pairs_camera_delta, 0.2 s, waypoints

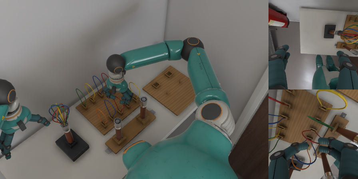R -71 46 1251, -1 61 79, 95 25 -18, 23, tips 0 -21 130, 12 19 131, -12 20 130. L -337 150 894, -2 60 80, 70 -57 44, 126, tips 0 75 145, 12 -74 147, -12 -74 147. Base. Camera 1155, 0 -60 -80

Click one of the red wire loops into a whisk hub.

R: position x=+0 y=+0 z=+0 grip=-10 thumb thumb_x=+0 thumb_y=+5 thumb_z=+0 index index_x=+0 index_y=-6 index_z=-1 middle middle_x=+0 middle_y=-5 middle_z=+0 | L: position x=+0 y=+0 z=+0 | base forward=+0 left=+0 turn_left=+0.0
